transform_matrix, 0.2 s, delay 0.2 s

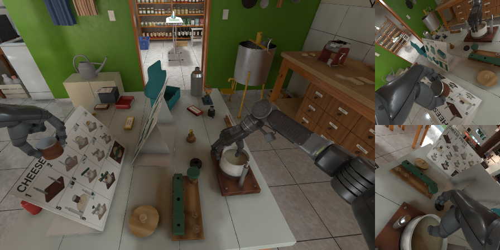R 532 -216 141, 0 0 -100, 4 100 0, 66, tips 15 8 124, 23 86 125, 6 92 125, -10 40 67, -21 39 60. L 417 302 359, 0 0 -100, -87 50 0, 37, tips 15 -21 124, 24 -73 125, 6 -72 125, -10 -43 56, -22 -42 51. Base. Camera 81 -8 664, 78 -8 -62, -10 -99 0
right matrix: -0.999 0.044 0.002 0.532 0.044 0.999 -0.002 -0.216 -0.002 -0.002 -1.000 0.141; gripper: 0.066; thumb: 0.015 0.008 0.124; index: 0.023 0.086 0.125; middle: 0.006 0.092 0.125; ring: -0.010 0.040 0.067; little: -0.021 0.039 0.060
left matrix: -0.499 -0.867 0.001 0.417 -0.867 0.499 0.003 0.302 -0.003 0.001 -1.000 0.359; gripper: 0.037; thumb: 0.015 -0.021 0.124; index: 0.024 -0.073 0.125; middle: 0.006 -0.072 0.125; ring: -0.010 -0.043 0.056; little: -0.022 -0.042 0.051
base: 0.000 0.000 0.000

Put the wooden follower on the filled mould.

right matrix: -0.986 0.168 0.003 0.483 0.168 0.986 -0.001 -0.114 -0.003 0.000 -1.000 0.128; gripper: 0.040; thumb: 0.015 0.019 0.124; index: 0.023 0.073 0.125; middle: 0.006 0.072 0.125; ring: -0.010 0.040 0.066; little: -0.021 0.040 0.060
left matrix: -0.499 -0.867 0.000 0.417 -0.867 0.499 0.004 0.303 -0.003 0.001 -1.000 0.359; gripper: 0.022; thumb: 0.017 -0.038 0.120; index: 0.023 -0.064 0.123; middle: 0.006 -0.065 0.123; ring: -0.010 -0.042 0.056; little: -0.021 -0.042 0.051
